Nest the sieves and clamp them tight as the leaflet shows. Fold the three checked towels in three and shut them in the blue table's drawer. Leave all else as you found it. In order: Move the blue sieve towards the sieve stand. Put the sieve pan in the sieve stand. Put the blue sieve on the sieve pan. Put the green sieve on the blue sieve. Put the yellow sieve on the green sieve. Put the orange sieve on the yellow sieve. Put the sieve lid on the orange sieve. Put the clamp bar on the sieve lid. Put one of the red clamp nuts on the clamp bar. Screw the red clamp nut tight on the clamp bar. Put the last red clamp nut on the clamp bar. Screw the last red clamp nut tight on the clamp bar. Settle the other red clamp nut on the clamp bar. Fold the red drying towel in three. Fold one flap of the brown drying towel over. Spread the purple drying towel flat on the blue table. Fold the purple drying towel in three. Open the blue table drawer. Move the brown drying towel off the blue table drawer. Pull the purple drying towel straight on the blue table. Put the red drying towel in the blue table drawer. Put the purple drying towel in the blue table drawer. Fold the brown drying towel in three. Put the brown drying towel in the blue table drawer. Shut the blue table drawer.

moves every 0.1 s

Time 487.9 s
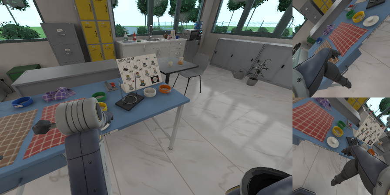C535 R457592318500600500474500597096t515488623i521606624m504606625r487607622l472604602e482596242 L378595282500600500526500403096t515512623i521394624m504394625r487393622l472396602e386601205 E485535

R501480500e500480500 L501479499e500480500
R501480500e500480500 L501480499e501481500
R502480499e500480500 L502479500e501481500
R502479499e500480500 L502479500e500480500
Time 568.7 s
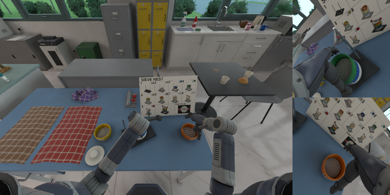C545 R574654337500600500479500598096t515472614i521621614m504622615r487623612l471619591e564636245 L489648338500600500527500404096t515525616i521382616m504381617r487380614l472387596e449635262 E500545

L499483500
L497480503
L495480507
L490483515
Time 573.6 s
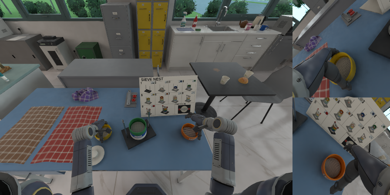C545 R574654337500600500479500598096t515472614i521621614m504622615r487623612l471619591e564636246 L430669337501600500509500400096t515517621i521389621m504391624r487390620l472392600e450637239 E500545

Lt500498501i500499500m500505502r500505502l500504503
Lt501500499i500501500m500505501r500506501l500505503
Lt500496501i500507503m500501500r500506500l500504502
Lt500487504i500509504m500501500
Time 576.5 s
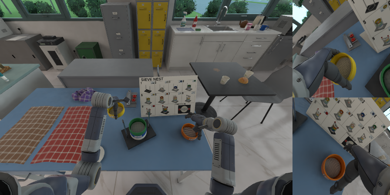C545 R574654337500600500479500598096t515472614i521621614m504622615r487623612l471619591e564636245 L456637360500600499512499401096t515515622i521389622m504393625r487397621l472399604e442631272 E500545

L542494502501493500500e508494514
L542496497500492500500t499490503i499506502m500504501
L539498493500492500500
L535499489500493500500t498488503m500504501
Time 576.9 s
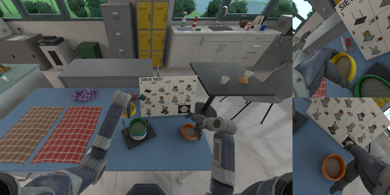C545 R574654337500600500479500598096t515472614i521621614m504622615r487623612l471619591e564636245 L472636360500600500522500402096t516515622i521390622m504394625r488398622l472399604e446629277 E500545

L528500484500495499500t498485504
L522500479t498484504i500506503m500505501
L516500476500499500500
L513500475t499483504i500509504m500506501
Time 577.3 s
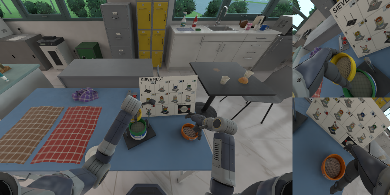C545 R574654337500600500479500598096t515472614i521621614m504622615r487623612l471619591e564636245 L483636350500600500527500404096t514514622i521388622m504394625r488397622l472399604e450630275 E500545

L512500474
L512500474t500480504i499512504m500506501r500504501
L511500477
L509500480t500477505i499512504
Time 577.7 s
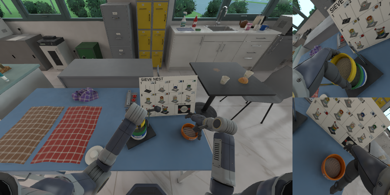C545 R574654337500600500479500598096t515472614i521621614m504622615r487623612l471619591e564636245 L488636340500600500527500404096t514515622i522389622m504396626r487399622l472399604e451632270 E500545

L506500485
L503499491
hold
L500500498
hold
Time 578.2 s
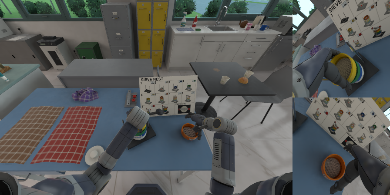C545 R574654337500600500479500598096t515472614i521621614m504622615r487623612l471619591e564636245 L489636337500600500527500404096t514516621i522390622m504396626r487399622l472399604e451633268 E500545

hold
Lt501475505i498510503r501501500
L499500500
L500502500
L500503500
L499504500
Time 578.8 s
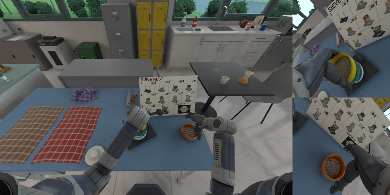C545 R574654337500600500479500598096t515472614i521621614m504622615r487623612l471619591e564636245 L490637337500600500527500404096t515515622i521389622m504395626r487399622l472399604e451633268 E500545

L499505500
L499505499
L500504499
L500504499
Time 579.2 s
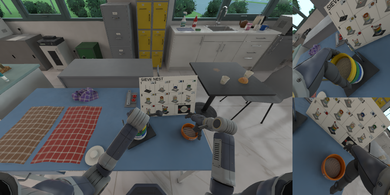C545 R574654337500600500479500598096t515472614i521621614m504622615r487623612l471619591e564636245 L489640338500600500527500404096t515515622i521389622m504395626r487398622l472399604e451633267 E500545

L500503499
L499502499
L499502499
hold
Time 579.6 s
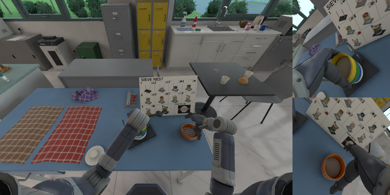C545 R574654337500600500479500598096t515472614i521621614m504622615r487623612l471619591e564636246 L490641338501600500527500404096t515515622i521389622m504395626r488398622l472399604e450633266 E500545

hold
Lt500488503i500505502m500502500r500501500
Lt499500500i500499500m500500501r500501500
Lt500502499i500498499m500499499r500499500l500498499
Lt500502499i500497498m500498498r500497500l500497498
Lt500502499i500496497m500496497r500496500l500496497
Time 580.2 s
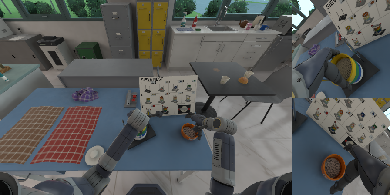C545 R574654337500600500479500598096t515472614i521621614m504622615r487623612l471619591e564636245 L489641338500600500527500404096t515518621i521388621m504393624r487396622l472397602e450633266 E500545

Lt500506498i500491495m500491496r500491497l500491494
Lt500510495i500486489m500487493r500489494l500489492
Lt501508495i500493494m500491495l500490492
Lt502505496i500500498m500496497r500492495l500495496
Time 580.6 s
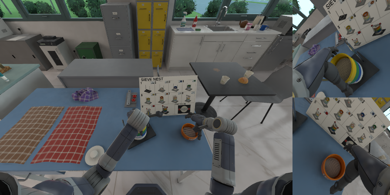C545 R574654337500600500479500598096t515472614i521621614m504622615r487623612l471619591e564636245 L489641338500600500527500404096t515526616i521378614m504381618r487385616l472385593e450633266 E500545

Lt500500498
Li500502501
Lt499499500
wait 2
R499500499
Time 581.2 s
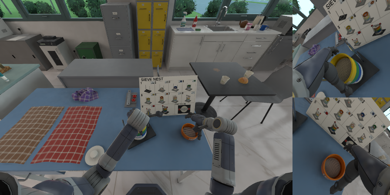C545 R574654337500600500479500598096t515472614i521621614m504622615r487623612l471619591e564636245 L489641338500600500527500404096t515525615i521381616m504381618r487381614l472384593e450633266 E500545

Re501497498 L500497499e499496501
Re499493497 L500493499e499493501
R500500499e496490497 L499490499e499489500
Re493488496 L499487499e500487500
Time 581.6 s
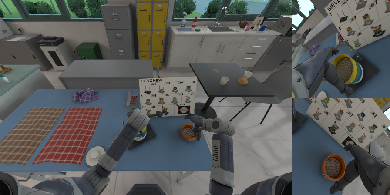C545 R573657337500600500479500598096t515472614i521621614m504622615r487623612l471619591e563637244 L490641338500600500527500404096t515525615i521381616m504381618r487381614l472384593e450634266 E500545

Re493486496 L499485499e500485500
R500500499e492484496 L499483499e500483500
Re492482496 L499481499e500481500
Re493480496 L500479499e500480501
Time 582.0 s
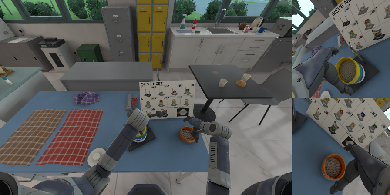C545 R574665337500600500479500598096t515472614i521621614m504622615r487623612l471619591e560638243 L489641338500600500527500404096t515525615i521381616m504381618r487381614l472384593e450634266 E500545

Re493480496 L500479499e500479501
Re494480497 L499479499e500479500
Re495480497 L499480499e500480500
R499499499e495480498 L500481499e500480500
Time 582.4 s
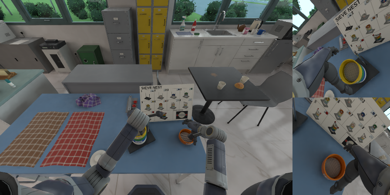C545 R574674337500600500479500598096t515472614i521621614m504622615r487623612l471619591e557638241 L490641338500600500527500404096t515525615i521381616m504381618r487381614l472384593e450634266 E500545

Re496482498 L500483499e500482500
Re498485499 L499485499e500485500
Re499488499 L499487499e500488500
Re499490499 L499490499e500490500
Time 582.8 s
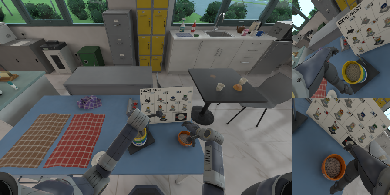C545 R574681337500600500479500598096t515472614i521621614m504622615r487623612l471619591e556638240 L490641338500600500527500404096t515525615i521381616m504381618r487381614l472384593e450634266 E500545

R500498499 L500493499e500493501
hold
L499498499
R499499499
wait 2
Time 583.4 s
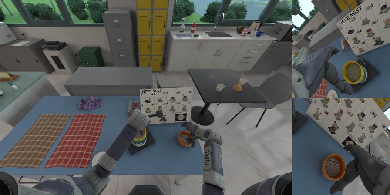C545 R574681337500600500479500598096t515472614i521621614m504622615r487623612l471619591e555637240 L489641338500600500527500404096t515525615i521381616m504381618r487381614l472384593e450633266 E500545

R500500499 L495499497
R500501499 L488499495
R500503499 L477498492
R499505499 L467497489
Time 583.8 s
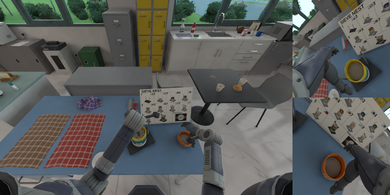C545 R574682337500600500479500598096t515472614i521621614m504622615r487623612l471619591e555637240 L484641336500600500527500404096t515525615i521381616m504381618r487381614l472384593e448635262 E500545

R499506499 L459497486
R499506499500501500500 L454498484
R499507499 L453501483500502500500
R499508499 L455504482500504500500
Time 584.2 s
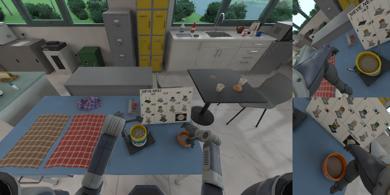C545 R574686337500600500480500598096t515472614i521621614m504622615r487623612l471619591e555637240 L466640330501600500526500403096t515525615i521381616m504381618r487381614l472384593e446637248 E500545

R500508500 L457508479500505501500
R500508500 L459512477500507501500
R500507499 L460516476500509500500
R499506499t500501500m500499500r500499501l500499501 L461518475500510500500t500499500
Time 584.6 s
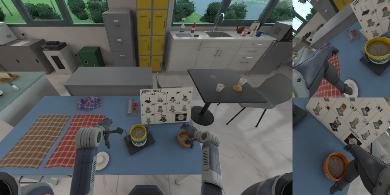C545 R574689337500600500480500598096t515472614i521621614m504622615r487623612l471619591e555637240 L450645322501600500517500402096t515525615i521381616m504381618r487380614l472384593e451636229 E500545

R499506499i500499501m500499501 L463520475500510501500i500501501
R500505499t501501501i499500500m500499500r500498501l500498501 L466522477500509501500t500498502i500504503m500503502r500503502l500503502
R500505499t502504502i500498501m500499501l500499501 L472525480500506501500t500498502i500501500m500501500
R500505500t501502502i500498502m500498502r500498501l500499501 L479528483500504500500t500493503i500503501m500503501r500506504l500505504
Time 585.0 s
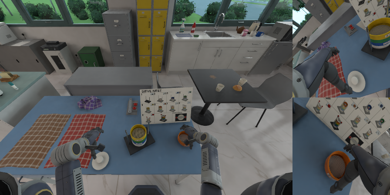C545 R574692337500600500480500598096t515473614i521621614m504621616r487621613l472617592e555637240 L434654312500600500504500400096t515524616i521383617m504382619r487382615l472386595e459632219 E500545

R500505500t500504502m500499501 L486532485500503500500t500497501i500504503m500505503
R500504499t500500501i500498502m500498502r500498501l500498502 L490535487t500494504i500507505m500504503r500505503l500506505
R500504499t500503501i500497501m500498501 L492536489t500499501i500504503m500504503r500505503
R500505499t500499500i500498501m500498501r500498501 L494535490t500495503i500506503m500504503r500505503l500505503
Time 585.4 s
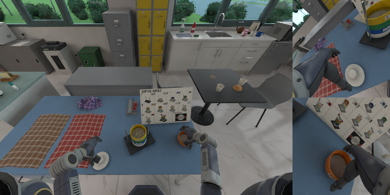C545 R574694338500600500480500598096t515477617i521618617m504619618r487619614l471616593e556637240 L428668306500600500501500400096t515518620i521388621m504387621r487388619l472391599e463630214 E500545

R500504499t500500499i500498501r500499501 L495532491t500495503i500505503m500505503r500505502l500504503
R500503499t500504502i500496502m500498501 L496528492i501505503m500505503r500504501l500503502
R500502499t500499500i500501500m500499500 L497520493t500495502i500504502m500505502
R500501499i500502499 L498512495t500493502i500503501m500502500
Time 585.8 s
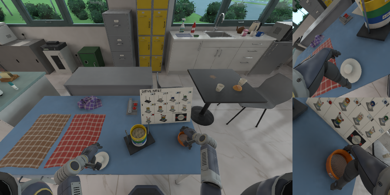C545 R574696338500600500480500598096t515479618i521615618m504617619r487618615l471615594e556637241 L426683303500600500501500400096t515512623i521394624m504393625r487394622l472396603e464628212 E500545

Rt500498499m500501500 Lt500498501m500502500r500501500
R500500499 Lt500494502i500503501m500502500
Lt500502499i501500500m500501500
Lt500502499i500499500
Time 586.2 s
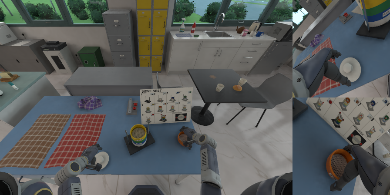C545 R574696338500600500480500598096t515477617i521617617m504618619r487618615l471615594e556637241 L426684302500600500501500400096t515507625i521397625m504396625r487395622l472397603e464628211 E500545

Rt500502501i500496503m500495503r500496503l500496503
Rt500505502i500495503r500495503l500495504
Ri500494503m500495503r500495503l500495504
Rt500503502i500494503m500495503r500495503l500495504
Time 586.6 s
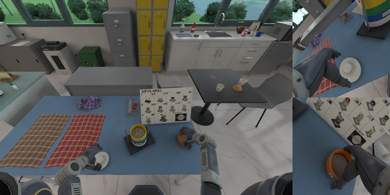C545 R574696338500600500480500598096t515481618i521612620m504613622r487613618l471610598e556637241 L426684302500600500501500400096t515510623i521397625m504396625r487395622l472397603e464628211 E500545

Rm500495503r500496503l501495503
Rt500501501i500497502m500495503r500495503l501494504
Rt500496498i500496502m500495502r500494502
Ri500501500m500494501r500494501
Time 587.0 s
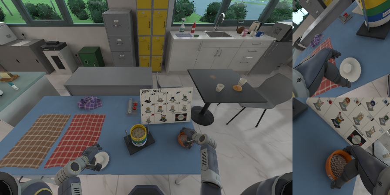C545 R574696338500600500480500598096t515482620i521609622m504608625r487608621l472605602e556637241 L426684302500600500501500400096t515510623i521397625m504396625r487395622l472397603e464628211 E500545

Ri500502499m500495500r500495500l500497502
Rm500496500r500495500l500497502 L500500499
Rm500495500r500495500l500497502
Rm500495500r500495500l500496502
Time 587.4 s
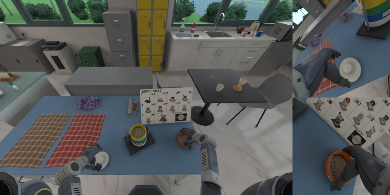C545 R574696338500600500480500598096t515478618i521610622m504601625r488600622l472600605e556637241 L426684302500600500501500400096t515510623i521397625m504396625r487395622l472397603e464628211 E500545

Rt500503501i500498501m499500500r500501500l500499500
Rt500510504i500495502m500499500r500502500l500501500
Rt500517505i500491503m500497500
Rt500518505i500490503m501493501
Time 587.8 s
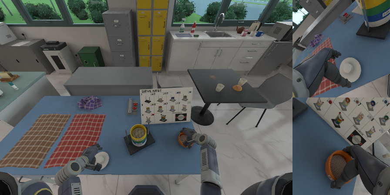C545 R574696338500600500480500598096t516484620i521607623m504603625r488600622l472600605e556637241 L426684302500600500501500400096t515510623i521397625m504396625r487395622l472397603e464628212 E500545

Rt499513503m500489501
Rt498511502i499490503m500487501
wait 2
R499498499
R499496499
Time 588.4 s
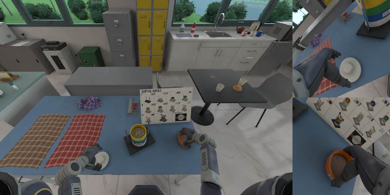C545 R573696338500600500480500598096t516486621i521607623m504603625r488600622l472600605e556637241 L426684302500600500501500400096t515510623i521397625m504396625r487395622l472397603e464628211 E500545

R500492499
R500488499t498510502i500489503m501487501
R497483498
R492480496
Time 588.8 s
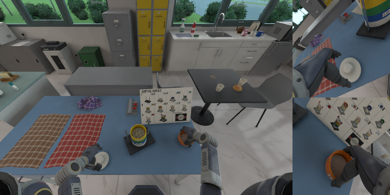C545 R573691337500600500480500598096t516486621i521606623m504603625r488600622l472600605e555637240 L426684302500600500501500400096t515510623i521397625m504396625r487395622l472397603e464628211 E500545

R484477493
R476474490t497510502
R470472488
R465470487
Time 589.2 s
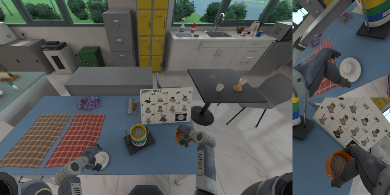C545 R562679333500600500480500598096t515486621i521606623m504603625r488600622l472600605e547636236 L426684302500600500501500400096t515510623i521397625m504396625r487395622l472397603e464628211 E500545

R463469486
R463470486e481495488
R464472486500499500500t498509502e483495488
R463474486500498500500e487495488
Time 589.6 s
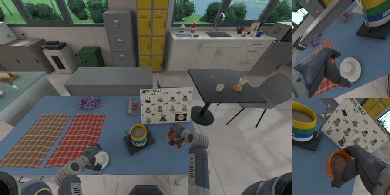C545 R546666327500600500479500598096t515485621i521606623m504603625r488600622l472600605e539634230 L426684302500600500501500400096t515510623i521397625m504396625r487395622l472397603e464628212 E500545

R461479486500496500500e491495488
R461484486499494500500e493496489
R460489486500492500500e495496489
R459493486500491500500e497497489
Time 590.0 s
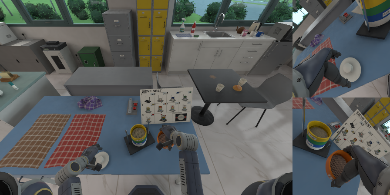C545 R528660322501600500470500595096t515485621i521606623m504603625r488600622l472600605e535632225 L426684302500600500501500400096t515510623i521397625m504396625r487395622l472397603e464628212 E500545

R459494486500491500500e499497491
R459494487500491501500e501498494
R460495489500491501500e504501500
R463496494499492501500e508504507
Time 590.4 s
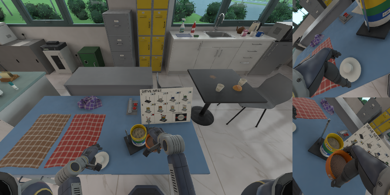C545 R510658317500600500457500590096t515485621i521606623m504603625r488600622l472600605e536632222 L426684302500600500501500400096t515510623i521397625m504396625r487395622l472397603e465628212 E500545

R467497502500495500500e512507518
R471498509500497500500e509508524
R475500515e492503522
R478501519
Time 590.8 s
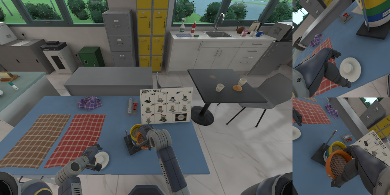C545 R498658321501600499454501589096t515485621i521606623m504603625r488600622l472600605e537634231 L426684302500600500501500400096t515510623i521397625m504396625r487395622l472397603e464628211 E500545

R479500521
R482498521
R486498520
R488499520
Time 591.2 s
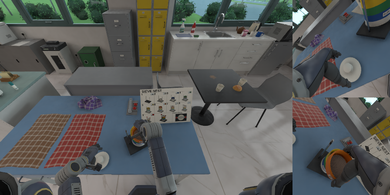C545 R491658331500600499454501589096t515485621i521606623m504603625r488600622l472600605e522629236 L426684302500600500501500400096t515510623i521397625m504396625r487395622l472397603e465628212 E500545

R490500518t499508501i499489503m500486501
R492499515
R495499510
R497499505
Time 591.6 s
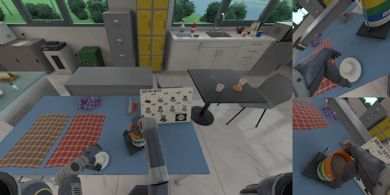C545 R487658337500600499454501589096t515485621i521606623m504602626r488600622l472600605e515626241 L426684302500600500501500400096t515510623i521397625m504396625r487395622l472397603e465628211 E500545

R499499502
hold
hold
hold
R501500498
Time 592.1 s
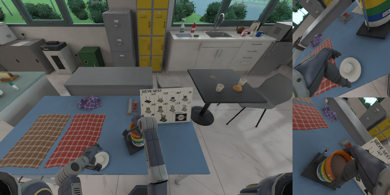C545 R487658338500600500454500589096t516485621i521605623m504602626r488600622l472600605e514625242 L426684302500600500501500400096t515510623i521397625m504396625r487395622l472397603e465628211 E500545

R501501498
R501502498
R502503498
R502504498
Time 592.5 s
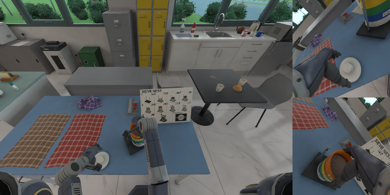C545 R487659337500600500454500589096t516485621i521605623m504602626r488600622l472600605e515626242 L426684302500600500501500400096t515510623i521397625m504396625r487395622l472397603e465628211 E500545

R501504498t497509502i500490503m501488501
R500504498
R500504499
R500503499
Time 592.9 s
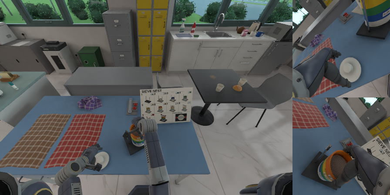C545 R487661337500600500454500589096t515485621i521606624m505602626r488600622l472600605e515626241 L426684302500600500501500400096t515510623i521397625m504396625r487395622l472397603e465628211 E500545

R501503499
R501502499
R501501499
hold
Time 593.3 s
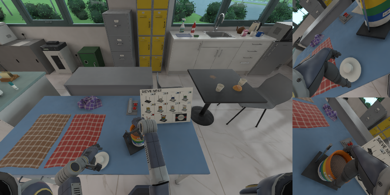C545 R487662337500600500454500589096t515485621i521606624m505603626r488600622l472600605e516627241 L426684302500600500501500400096t515510623i521397625m504396625r487395622l472397603e465628211 E500545

hold
Rt499507501i500491502m500491500
Rt500502501i500497501m500497501
Rt500499499i500501499m500501500r500501500l500501499
Rt500498499i500503499m500502500r500503500l500502498
Rt500498498i500504498m500503499r500504500l500504498
Rt501496498i500504497m500504498r500505500l500505497
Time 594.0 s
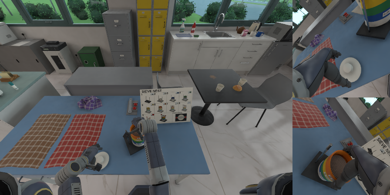C545 R487662337500600500454500589096t515482619i522609622m504605626r487603622l472602603e516627241 L426684302500600500501500400096t515510623i521397625m504396625r487395622l472397603e465628211 E500545

Rt499492496i500509495m500512493r500512495l500510493
Rt499494498m500513493r500515492l500510493
Rt497497499i499506497
Rt501500499
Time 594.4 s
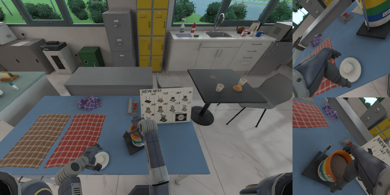C545 R487662337500600500454500589096t514475616i521617617m504618618r487618615l472612597e516627241 L426684302500600500501500400096t515510623i521397625m504396625r487395622l472397603e465628211 E500545

Ri500501499l499504496
hold
hold
R501497499t500499500
